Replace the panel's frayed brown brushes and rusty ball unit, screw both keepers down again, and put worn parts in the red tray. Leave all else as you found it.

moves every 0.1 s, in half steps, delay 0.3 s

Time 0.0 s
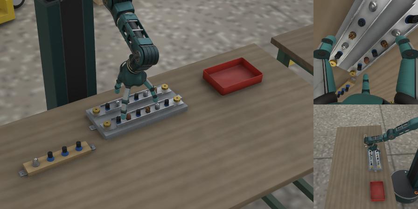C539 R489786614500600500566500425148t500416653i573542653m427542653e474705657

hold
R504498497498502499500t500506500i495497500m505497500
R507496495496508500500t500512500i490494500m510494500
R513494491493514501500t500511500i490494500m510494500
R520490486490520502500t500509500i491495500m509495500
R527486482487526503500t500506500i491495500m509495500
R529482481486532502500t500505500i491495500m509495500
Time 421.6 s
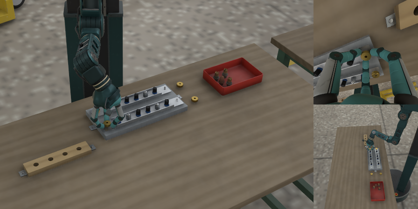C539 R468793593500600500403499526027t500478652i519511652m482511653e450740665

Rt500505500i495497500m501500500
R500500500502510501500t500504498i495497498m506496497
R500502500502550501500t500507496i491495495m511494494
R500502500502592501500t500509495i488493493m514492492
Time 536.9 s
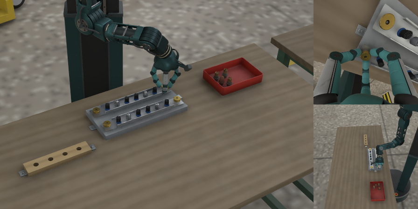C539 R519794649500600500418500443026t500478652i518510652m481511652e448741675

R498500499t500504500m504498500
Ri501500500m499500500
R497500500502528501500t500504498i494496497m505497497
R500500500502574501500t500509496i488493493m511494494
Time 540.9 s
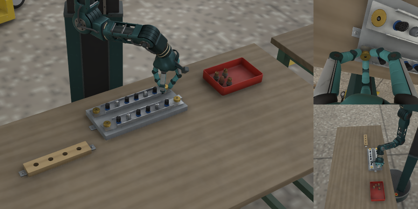C539 R519794649500600500408500461024t500479651i518510651m482510651e445740677

R502500501503460500500i498499501
Rt500504501m503498501
R498500499t500504500i497498500m504498500
Rt500505500i496498500m499500500
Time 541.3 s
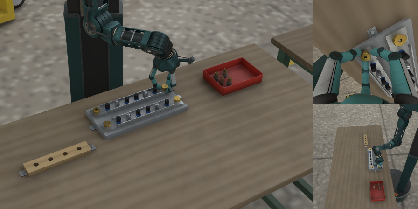C539 R519794649500600500454501411026t500479652i519511652m482510652e456740670

Rt500502499i499500499m501499499
Rt500506497i493496497m508496497
R500502500499530502500t500513493i485491491m518490491
R498500499499574502500t500516492i482489489m520488488
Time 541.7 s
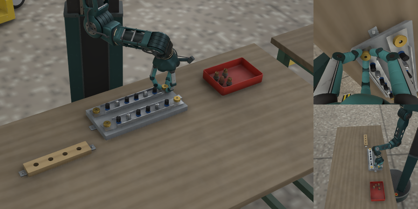C539 R519794649501600501455501411022t500481653i517510653m484510653e456740670

R498500499500604500500t500516492i481489489m520488488
R500500500500614500500t500517491i480489488m521488487
R499500502498612499500t500519490i478488486m523486485
R499500502498608499500t500521489i476486485m526485483
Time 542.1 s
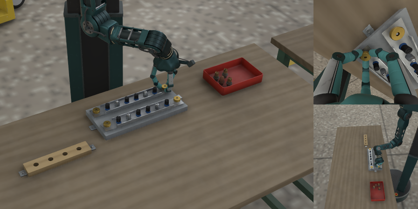C539 R519794649499600500428500431018t500483652i515509651m485509652e453741672

R499498502498588499500t500513494i485491492m516491491
R500498500498548499500t500502499i497498499m503498499
Rt500499500i501500500m499500500
Rt500498500i501501500m499501500
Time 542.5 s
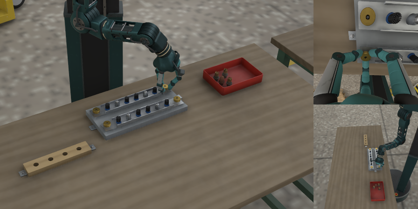C539 R519794649500600501400500502018t500483652i515509651m485509652e443740678

R500500500500486500500t500498499i501501499m499501499
R500502500500446500500t500498499i502501499m498501499
R500500500500412500500t500497500i502501500m497501500
R500500500500392500500
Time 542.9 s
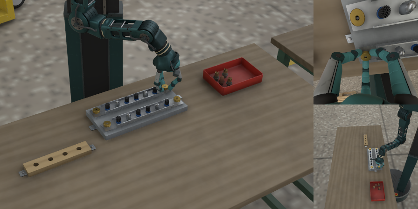C539 R519794649500600500401500515022t500481652i517510652m483510653e441740678

R500500500500386500500
R501500498500384500500t500499500
R501500498500394500500t500502501i498499501m502499501
R501500498502434501500t500504500i497498500m504498500
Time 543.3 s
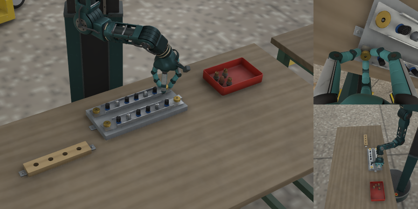C539 R519794649500600500412500452027t500478652i519511652m481511652e446741676

R500500500502476501500i496498500
Rt500505500i496498500m500500499
Rt500501500i499500500m501499500
Rt500508496i489494494m512493494
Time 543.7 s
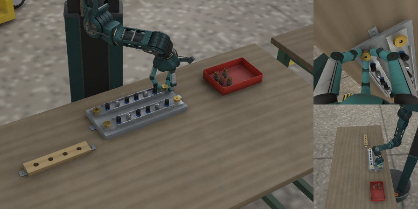C539 R519794649500600500455500411023t500480652i517510652m482510653e456740670

R500502497500510500500t500514493i482490489m520489490
R500500497500550500500t500512494i484491491m516491491
R501500498500592500500t500513493i482490490m518490490
R498500499500614500500t500515492i480489488m520489488
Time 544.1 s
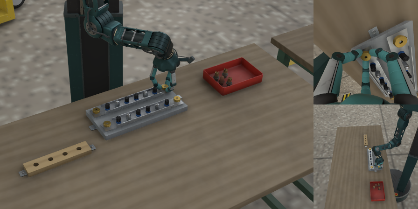C539 R519794649500600500455500411020t500483652i516509652m484509652e457740670

R498500499498614499500t500514493i481489489m519489489
R498500499497608500500t500516492i479488487m521488488
R498498499499602502500t500519489i475486483m524486484
R498498499498570499500
